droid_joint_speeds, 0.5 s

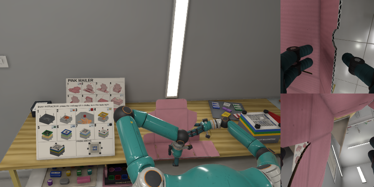R joints 75 53 -31 72 131 -63 -149, 635 -99 89, 10 96 -25, -95 17 26, 126, tips 0 -76 145, 12 74 146, -12 74 147. L joints 135 49 -100 126 78 -72 108, 446 35 38, 34 0 -94, -94 1 -34, 46, tips 0 32 146, 12 -30 146, -12 -31 146. Torso joints 344. Base. Camera -447 344 944, 87 -11 -48, -11 -99 3

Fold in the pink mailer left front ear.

[-0.08, 0.24, 0.13, -0.09, 0.17, -0.27, -0.06, 0.00, 0.000, 0.000, 0.000, 0.000, 0.000, 0.000, 0.000, 0.000, 0.000, 0.10, 0.05, 0.09, 0.04, 0.16, -0.06, -0.04, 0.63, 0.000, 0.000, 0.000, 0.000, 0.000, 0.000, 0.000, 0.000, 0.000, 0.001, 0.000, 0.000, 0.000]
